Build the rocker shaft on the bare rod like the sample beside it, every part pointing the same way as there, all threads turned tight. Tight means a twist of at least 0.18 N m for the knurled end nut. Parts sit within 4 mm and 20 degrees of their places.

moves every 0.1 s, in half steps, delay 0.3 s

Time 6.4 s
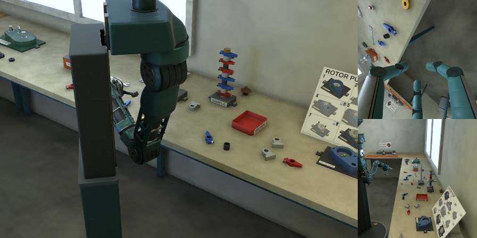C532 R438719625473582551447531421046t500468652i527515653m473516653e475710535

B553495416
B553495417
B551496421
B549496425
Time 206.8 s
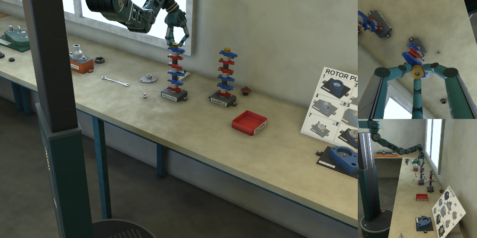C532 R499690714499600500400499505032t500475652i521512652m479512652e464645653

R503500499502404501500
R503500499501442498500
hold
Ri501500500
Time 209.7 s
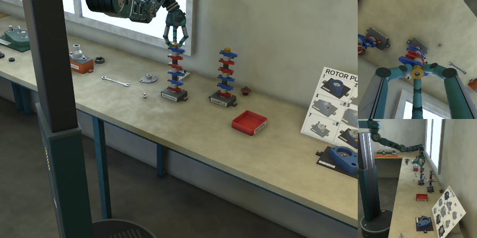C532 R499690714499600500410499544028t500477652i519511652m481511652e465634658

R501500498500396500500
R503500499500394500500
R503502499500394500500
R501500498500406500500t500502500i498499500m502499500
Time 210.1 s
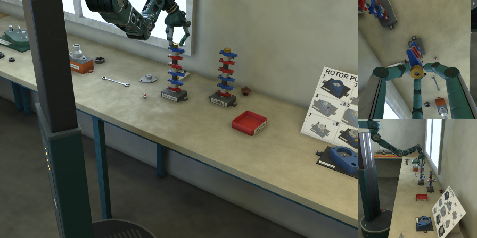C532 R499690714500600500403500477034t500474652i522513652m478512652e463648650

R503500499503442499500t500504500i496498500m503498500
R502500501
Rt500504500i496498500m499501500
Rt500502499i497498499m503498499
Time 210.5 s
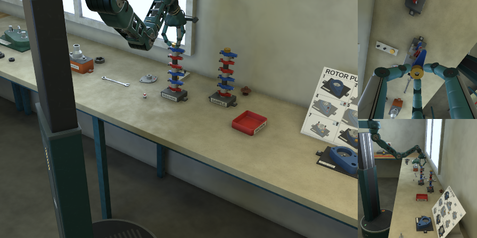C532 R499690714500600500441500419031t500476652i520512652m480512652e466656643

Rt500506497i492495496m509495496
R498500499497510501500t500506497i491495495m510494496
R498500499497546501500t500507497i490494495m510494495
R498500499500584500500t500508497i490494495m511494495
R498500499500602500500i489494495
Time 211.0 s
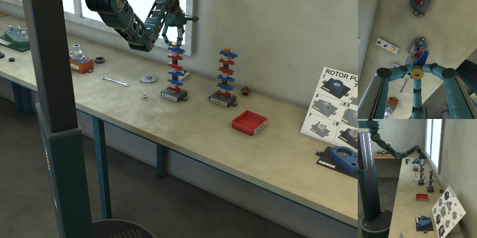C532 R499690714500600501444501417027t500479652i518511652m481511652e467657642

R498500499500606500500t500510496i488493494m513493494
R498500499498606499500t500511495i486492493m514492493
R500498500498604499500t500508497i490494495m511494495
R500498500498594499500t500502499i497498499m503498499
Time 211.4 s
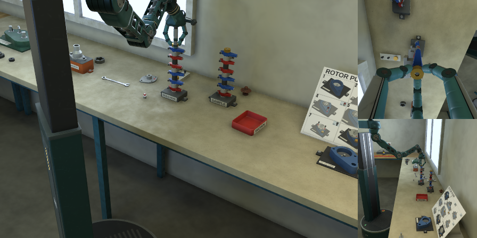C532 R499690714499600500411500455025t500479652i518510652m482511652e464653646

R499498502500586500500t500499500i501500500m499500500
R500498500501546498500t500498500i501501500m499501500
R500500500500480500500t500498500i502501500m498501500
R500502500500428500500t500498500i502501500m498501500
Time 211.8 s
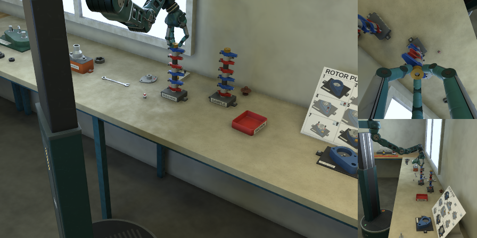C532 R499690714499600500404499526026t500479652i518510652m481511652e464640655

R501500498500406500500t500496500i503502500m497502500
R501500498500398500500t500501500i501500500m501500500
R501500498500394500500t500501500m501500500
R501500498500394500500m501500500
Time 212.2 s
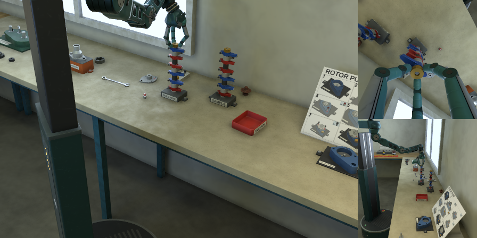C532 R499690714500600500403499523031t500476652i520512652m480512652e464641655

R501500498500396500500
R503500499503404499500t500502500i498499500m502499500
R503500499503442499500t500504500i496498500m503498500
R500500500500478500500
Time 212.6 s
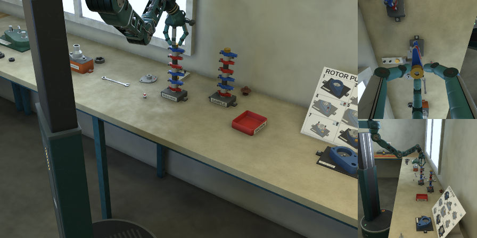C532 R499690714500600500413499450032t500476652i521512652m479512652e464653646

Rt500504500i496498500m503498500
Rt500502499i497498499m502499499
Rt500507497i491495495m508495496
Rt500511495i485491492m514492493
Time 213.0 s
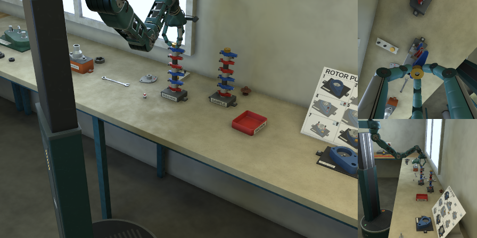C532 R499690714500600500444500417027t500478652i519511652m481511652e467656642

Rt500509496i489493494m510494495
R500500500500510500500
R500500500500548500500
R498500499500584500500m510494495
R498500499500602500500
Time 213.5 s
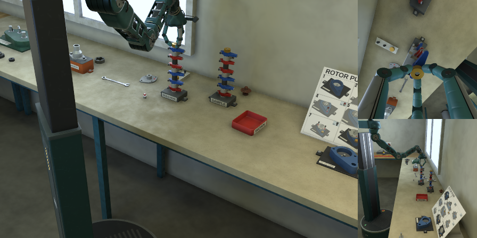C532 R499690714500600500444500417024t500479652i518510652m482510652e467656642

R498500499500606500500t500510496i487492494m512493494
R500500500500606500500t500511495i486491492m514492493
R500500500498604499500t500508497i489494495m510494495
R500500500498594499500t500502499i497498499m503498499
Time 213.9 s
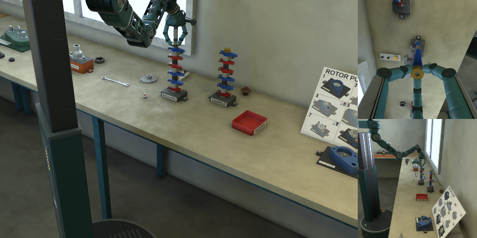C532 R499690714500600500411500455024t500479652i517510652m482510652e464653646

R500500500498586499500t500499500i501500500m499500500
R500500500500546500500t500498500i501501500m499501500
R501500498500482500500t500498500i502501500m498501500
R501500498500432500500t500498500i502501500m498501500
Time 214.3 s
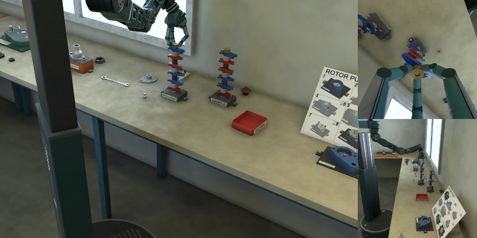C532 R499690714500600500404500526025t500479652i518510652m482510652e464640656

R499500497500408500500t500496500i505503500m496502500
R498500499500398500500t500499500i501501500m499500500
R500500500500396500500
R503500499500396500500
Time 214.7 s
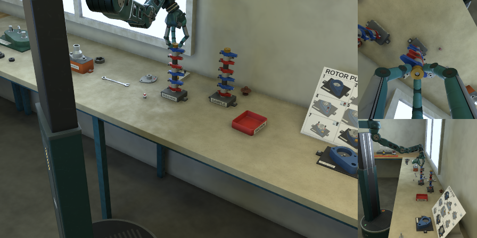C532 R499690714500600500403500524030t500476652i520512652m480512652e464641655

R503500499502396501500
R503500499502402501500t500502500i498499500m501499500
R503500499501436498500t500504500i496498500m503498500
hold
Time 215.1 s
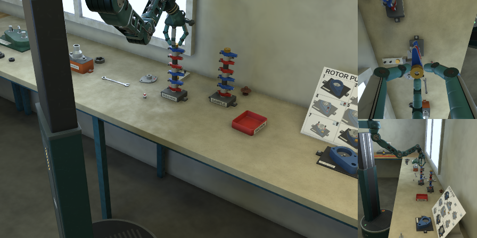C532 R499690714500600499412499452033t500475652i521512652m479512652e464653646

R500500500500496500500t500504500i496498500m503498500
Rt500499500i499500500m499500500
Rt500504498i494496497m506497497
Rt500509496i488493493m512493494
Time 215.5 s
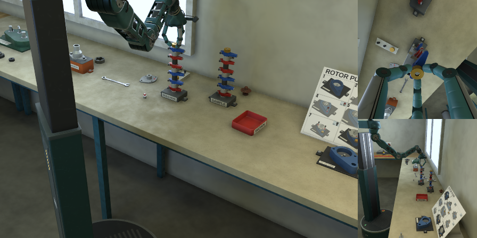C532 R499690714501600500444500417028t500478652i519511652m481511652e467656642

Ri488493494m511494495
R498500499500508500500i489494495
R498500499500542500500
R498500499499582502500
R498500499499602502500m511494495
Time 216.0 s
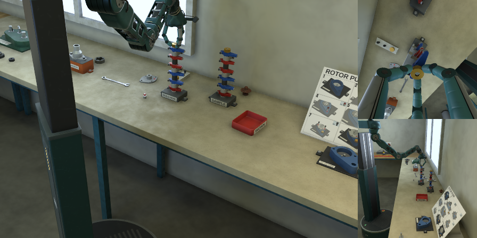C532 R499690714500600500444500417025t500479652i517510652m482510651e467656642

R498500499500606500500t500510496i487493494m512493494
R498500499499606497500t500511495i486492492m514492493
R500500500498604499500t500509496i489493494m511493494
R500500500498596499500t500503499i496498499m504498499
